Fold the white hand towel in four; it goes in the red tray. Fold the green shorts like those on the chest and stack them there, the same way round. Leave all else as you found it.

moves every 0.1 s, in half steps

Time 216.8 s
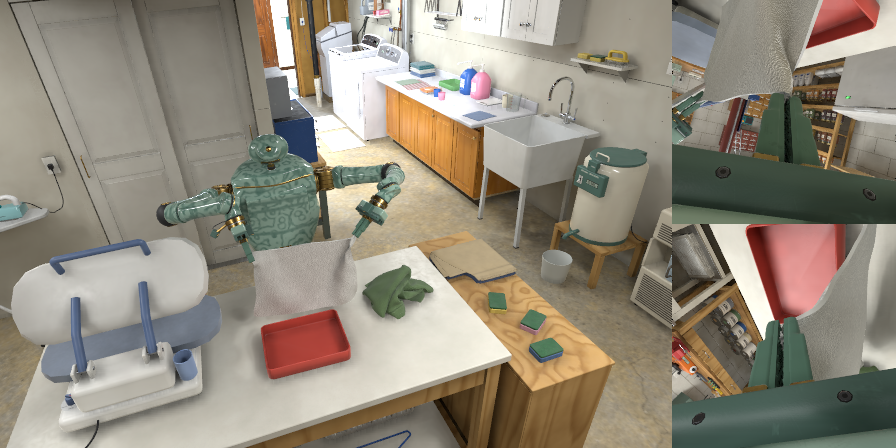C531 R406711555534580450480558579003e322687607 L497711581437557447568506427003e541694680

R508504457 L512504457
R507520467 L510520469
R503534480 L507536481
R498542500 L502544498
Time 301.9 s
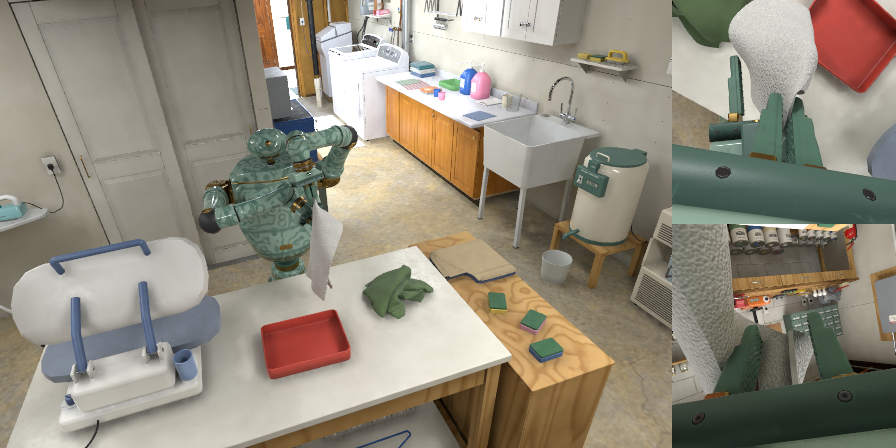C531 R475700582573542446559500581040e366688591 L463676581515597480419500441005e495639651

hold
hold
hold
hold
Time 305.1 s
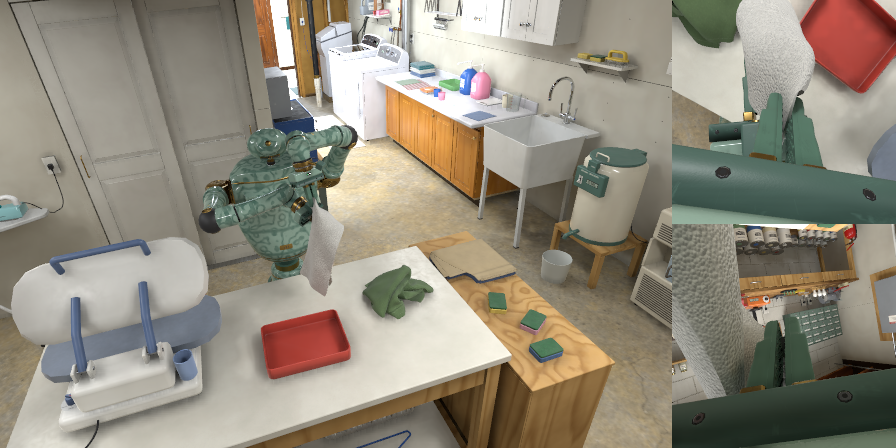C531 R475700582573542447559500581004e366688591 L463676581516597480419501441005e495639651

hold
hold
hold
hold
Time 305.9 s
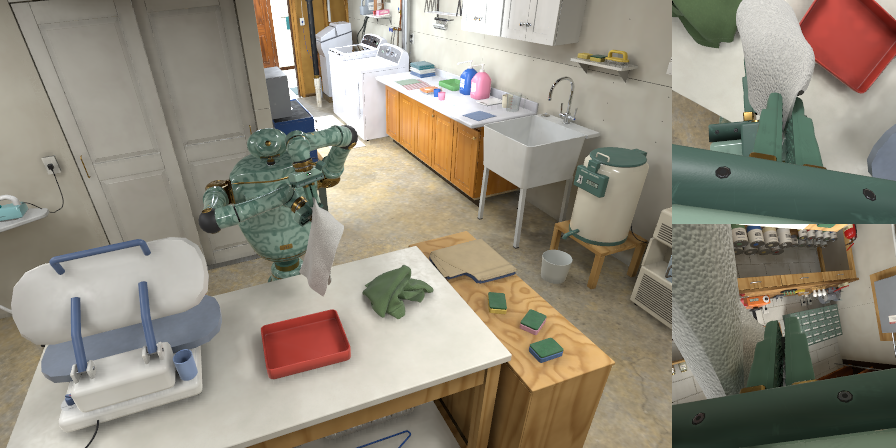C531 R475700582573542447559500581004e366688591 L463676581516597480419501441005e495639651

hold
hold
hold
hold
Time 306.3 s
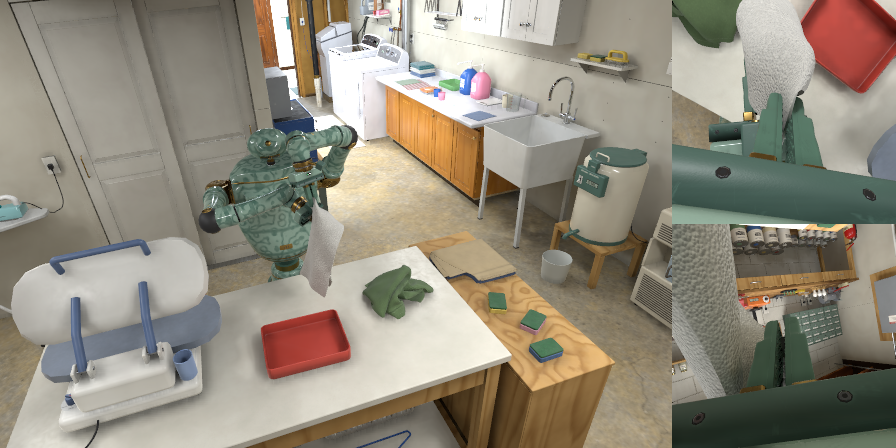C531 R475700582573542447559500581004e366688591 L463676581516597480419501441005e495639651

hold
hold
hold
hold
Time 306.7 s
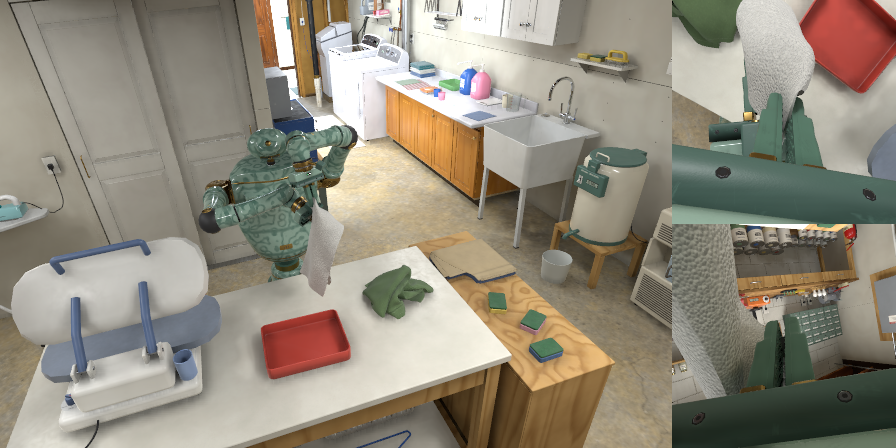C531 R475700582573542447559500581004e366688591 L463676581516597480419501441005e495639651

hold
hold
hold
hold
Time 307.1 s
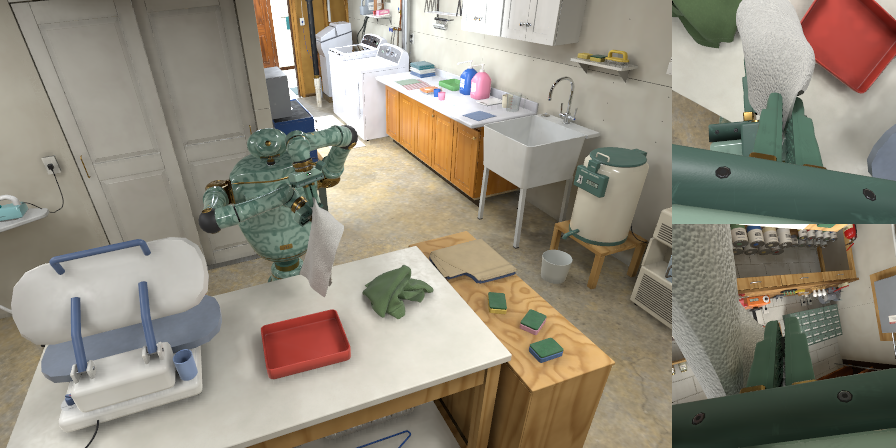C531 R475700582573542447559500581004e366688591 L463676581516597480419501441005e495639651

hold
hold
hold
hold
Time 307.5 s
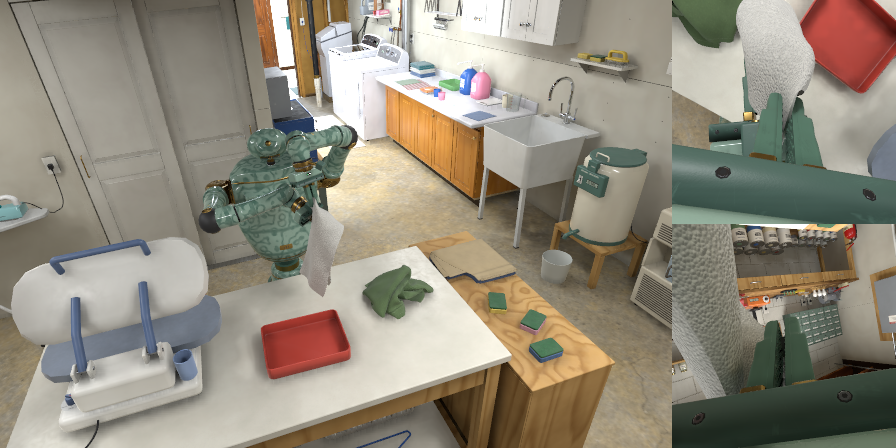C531 R475700582573542447559500581004e366688591 L463676581516597480419501441005e495639651

hold
hold
hold
hold
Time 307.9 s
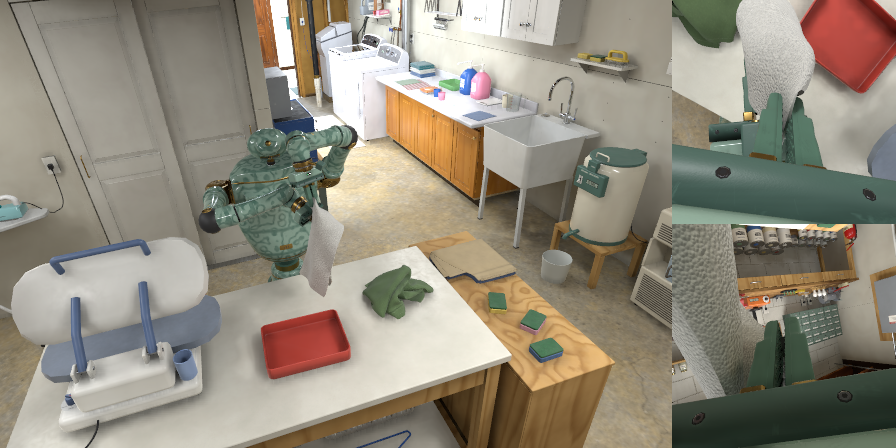C531 R475700582573542447559500581004e366688591 L463676581516597480419501441005e495639651

hold
hold
hold
hold
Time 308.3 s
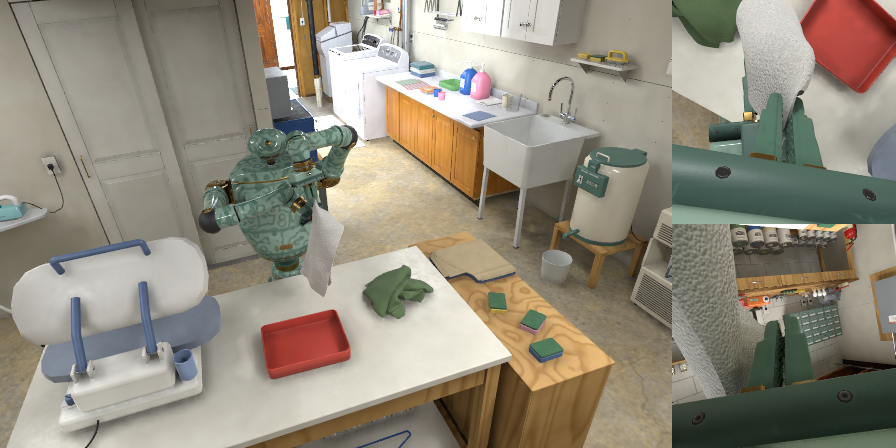C531 R475700582573542447559500581004e366688591 L463676581516597480419501441005e495639651

hold
hold
hold
hold
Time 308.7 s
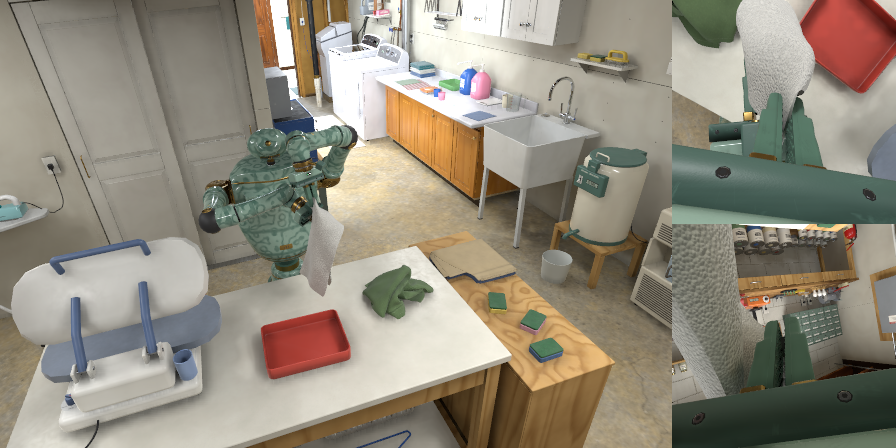C531 R475700582573542447559500581004e366688591 L463676581516597480419501441005e495639651

hold
hold
hold
hold
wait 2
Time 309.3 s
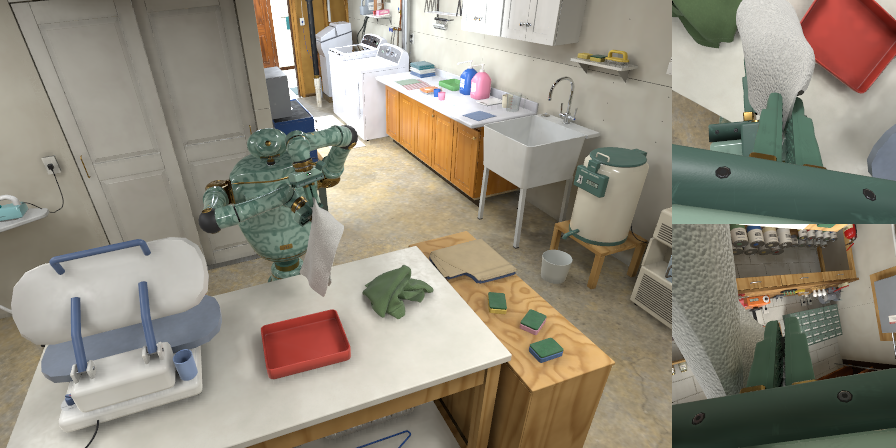C531 R475700582573542447559500581004e366688591 L463676581516597480419501441005e495639651

hold
hold
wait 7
R494500501 L500498500497496506500
R490500503502498500500 L501498496496492512500e519512497
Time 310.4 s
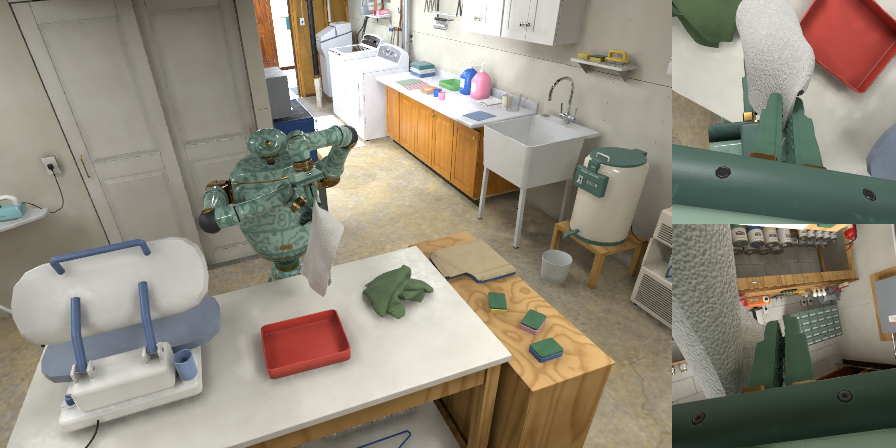C531 R475700582573542447559500581004e366688591 L463676581514597479420499441005e495640651

R484500502504496503500 L501500492493488519500
R479500503505496505500 L501500490492486525500e536522499
R475500505505494507500 L501500492492484527500
R475500505505494509500 L503500494494482529500
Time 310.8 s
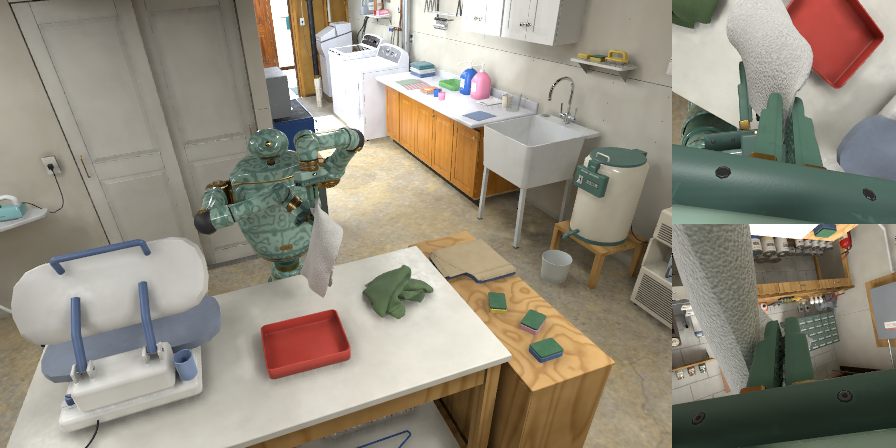C531 R471700582573546450556499583004e361688591 L463676579501597475427484433005e502644651

R475500505505492509500 L501502496494484529500
R473502506505490509500 L500502498494484527500
R473502506507490511500 L500502498496484528500
R471502506507488511500 L498502500496484530500
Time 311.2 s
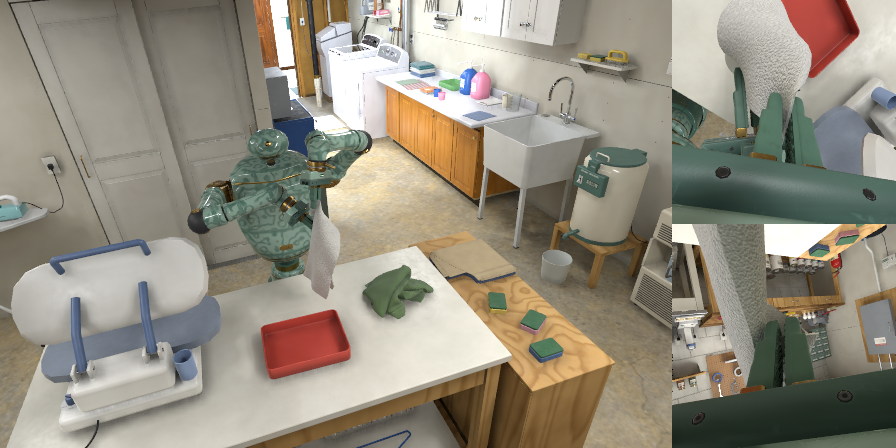C531 R465701583573553457551500586004e356687590 L463677578484594471441468426005e510647653

R471502506508486513500 L500502502496482530500
R469502508508486515500 L499502504498482530500
R467498507508484517500 L499504508500484528500
R467496507509482520500 L496504512500484528500
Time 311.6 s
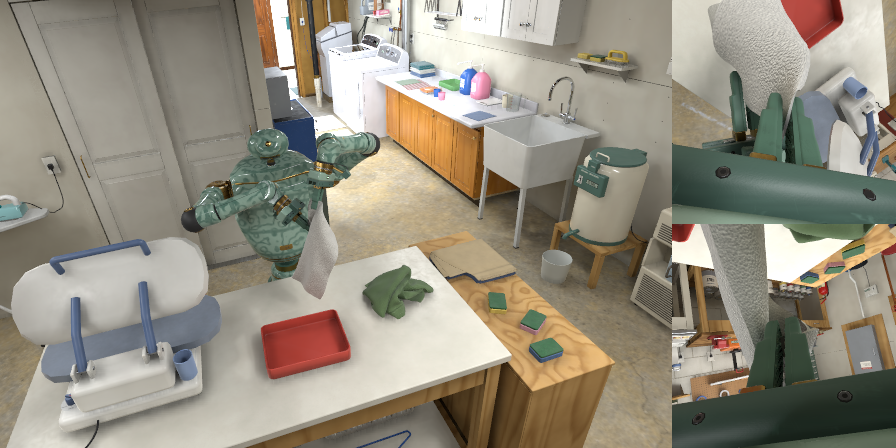C531 R459701585571561466543500590004e350685591 L463678579470590467457457421005e518651656

R467494507511480522500 L496506514502484529500
R466492509511480524500 L498506516502484529500
R466490509508478525500 L496508516502486529500
R466490509507478525500 L495508520504486527500
